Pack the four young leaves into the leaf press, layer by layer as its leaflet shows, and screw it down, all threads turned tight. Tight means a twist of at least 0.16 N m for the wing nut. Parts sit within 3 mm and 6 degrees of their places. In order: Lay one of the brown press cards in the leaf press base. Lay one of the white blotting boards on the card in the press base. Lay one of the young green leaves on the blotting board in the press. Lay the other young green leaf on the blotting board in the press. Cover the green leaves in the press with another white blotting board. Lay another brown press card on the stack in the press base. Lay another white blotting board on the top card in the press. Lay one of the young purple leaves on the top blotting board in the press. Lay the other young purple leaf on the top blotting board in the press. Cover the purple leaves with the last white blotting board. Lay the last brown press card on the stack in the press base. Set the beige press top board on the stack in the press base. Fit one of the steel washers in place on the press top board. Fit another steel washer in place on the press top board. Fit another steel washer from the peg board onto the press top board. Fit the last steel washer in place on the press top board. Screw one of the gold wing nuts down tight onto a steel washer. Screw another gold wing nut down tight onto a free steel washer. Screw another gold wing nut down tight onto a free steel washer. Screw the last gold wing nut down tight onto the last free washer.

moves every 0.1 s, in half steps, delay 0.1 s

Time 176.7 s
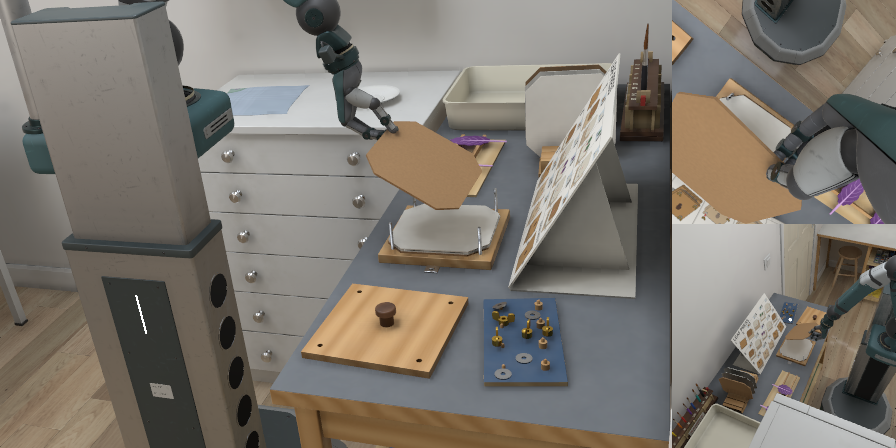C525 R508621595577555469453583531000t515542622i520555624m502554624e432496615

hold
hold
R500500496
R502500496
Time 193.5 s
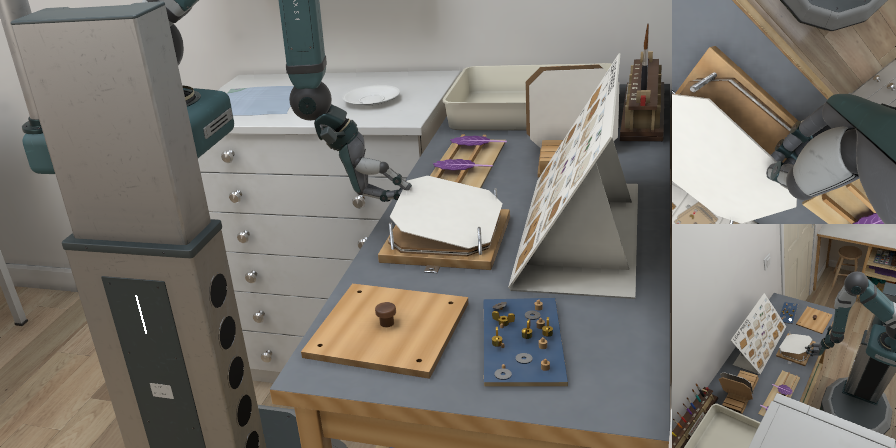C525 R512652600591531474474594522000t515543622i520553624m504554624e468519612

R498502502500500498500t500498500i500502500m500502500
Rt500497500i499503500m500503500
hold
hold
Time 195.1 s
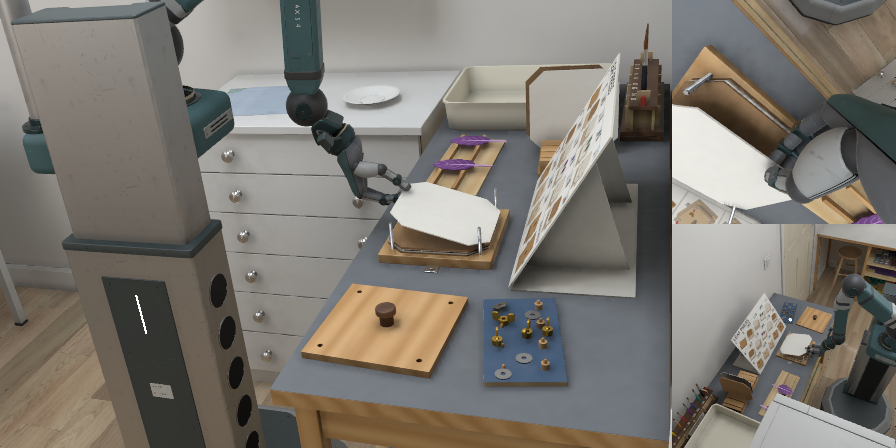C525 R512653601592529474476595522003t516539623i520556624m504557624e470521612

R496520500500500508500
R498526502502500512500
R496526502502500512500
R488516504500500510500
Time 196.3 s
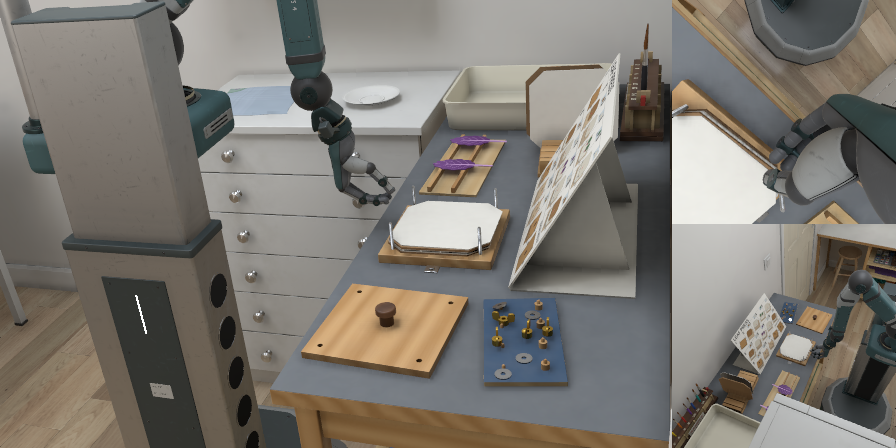C525 R503653604581554477451584524008t515536623i521559625m504559625e464515614

R494438502503500528500t500498501
R498460502503500518500
R502484500
hold
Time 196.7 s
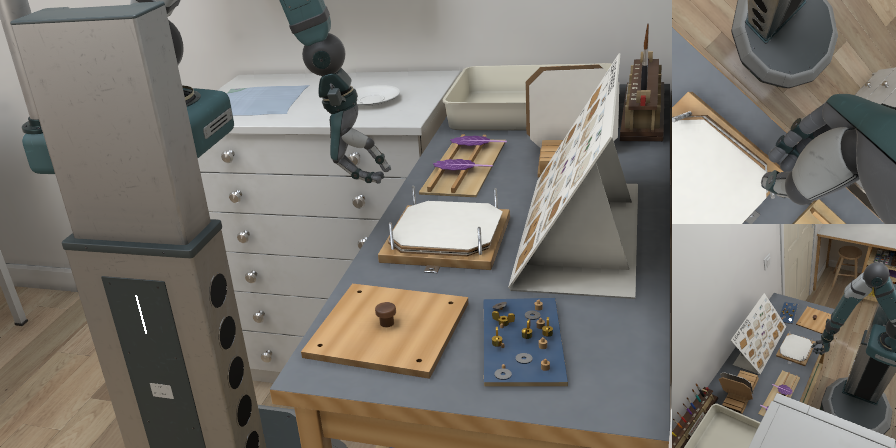C525 R502643604572566478439575525011t515533624i521560625m504560625e451505616

R500500498
R502500498500502500500t500494500i500506500m500506500
R520498489502514502500t500491500i500510500m500510500
R539498481506530504500
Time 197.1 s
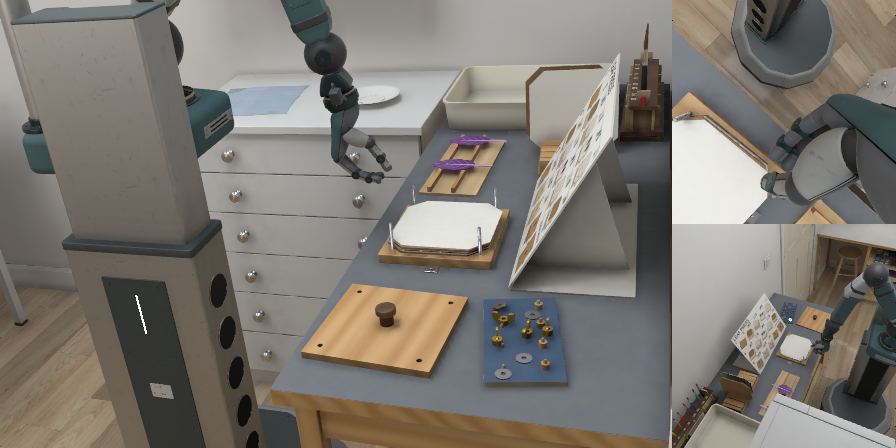C525 R502643604571566477439575526017t515531624i521563625m504563625e451505616

R551498475506538506500
R551498475506538506500
R551496475506538504500
R551496473506538504500
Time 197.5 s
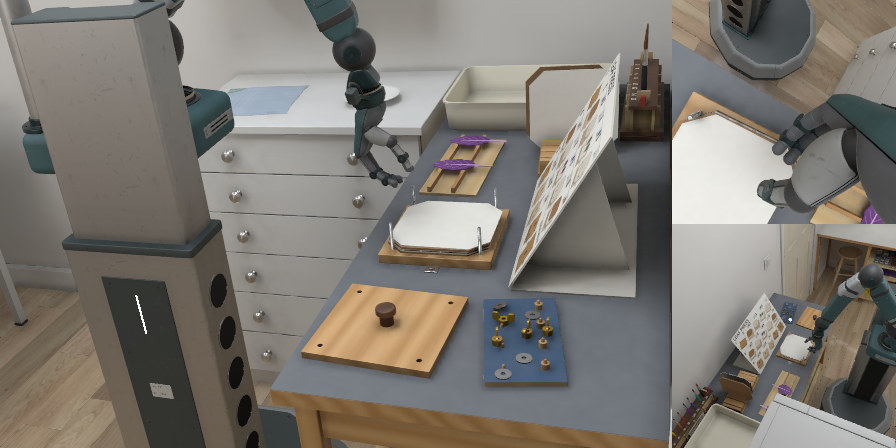C525 R512643598561570463445571545030t515525624i521570625m504570625e455508614

R553496472506538504500
R553496472506536504500
R553496474504536504500
R551498475504538504500
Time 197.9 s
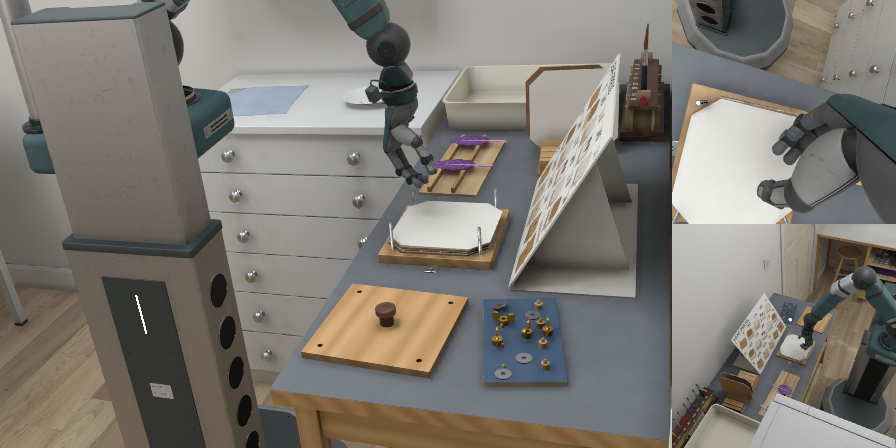C525 R523642592547574452458567561030t515524624i521570625m504570625e461512612

R551498473504538504500
R553496470504538504500
R553496472504538506500
R553498472504538506500
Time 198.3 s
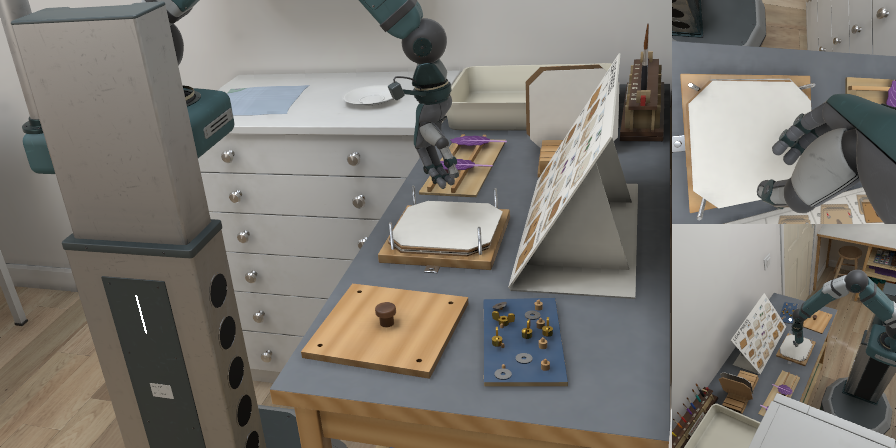C525 R533642586530577443474564573030t515524624i521570625m504570625e467518609

R553498472502538504500
R553498470502538504500
R553496470502538504500
R553498470502536504500
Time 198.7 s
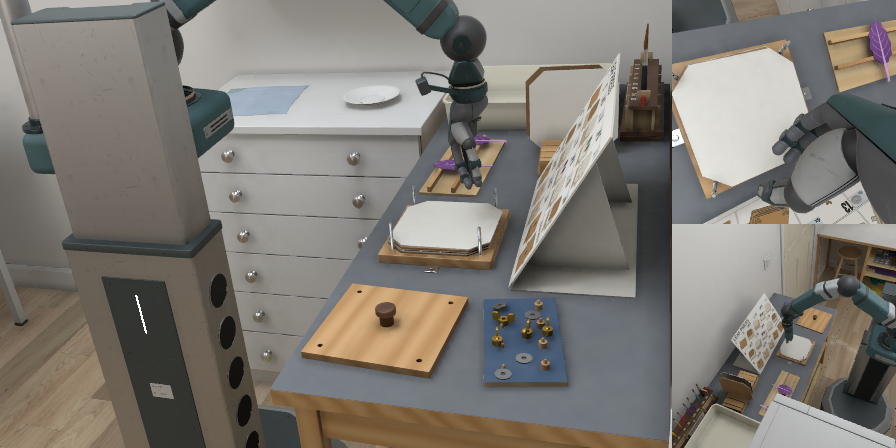C525 R543641580510579440493561579030t515524624i521570625m504570625e474528606

R553506472502536504500
R549516473502534504500
R533538481500524502500
R516558490500512500500
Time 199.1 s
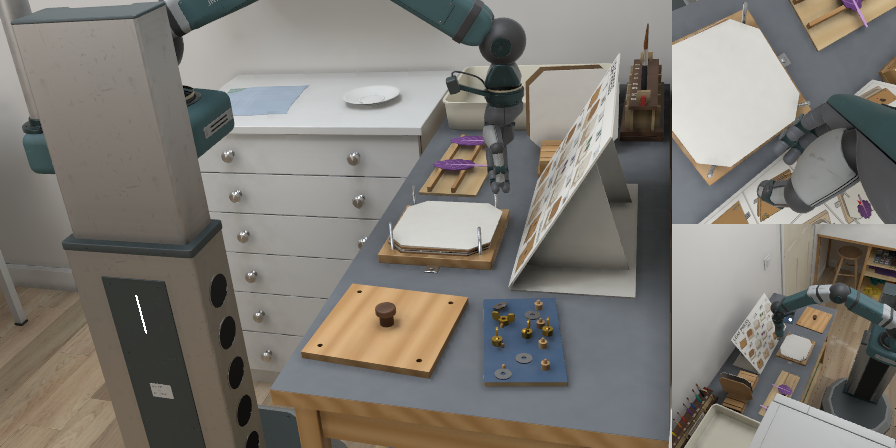C525 R553643574492580440511560579030t515524624i521570625m504570625e481541602

R504570498
R500568500
R500550500
R500530500
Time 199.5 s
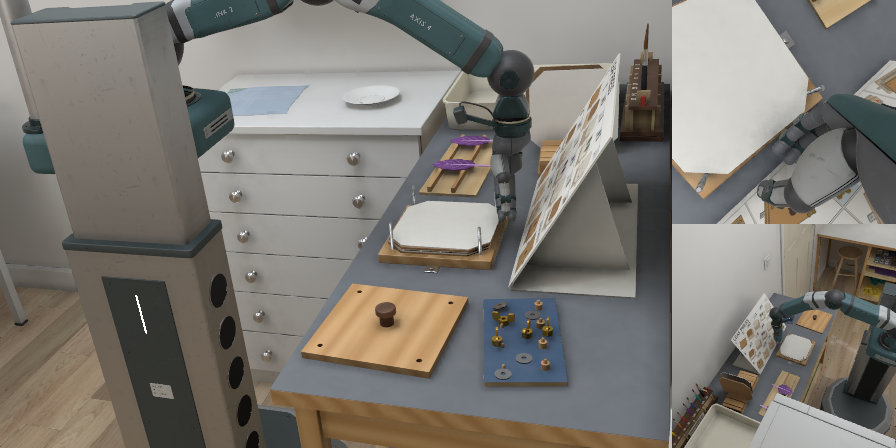C525 R554657574490580441513560579030t515524624i521570625m504570625e485552601

hold
R498504502
R496500502
R494500502
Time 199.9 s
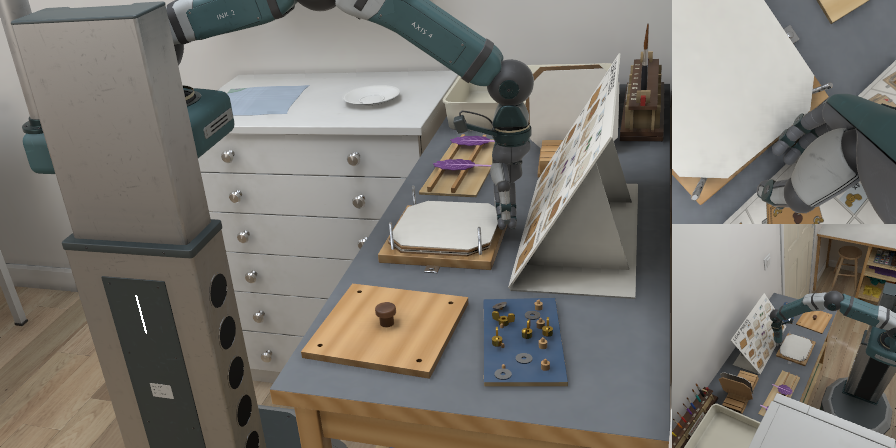C525 R554660574490580441513560579030t515524624i521570625m504570625e486554600

R494498502
R494498502
hold
R500496500
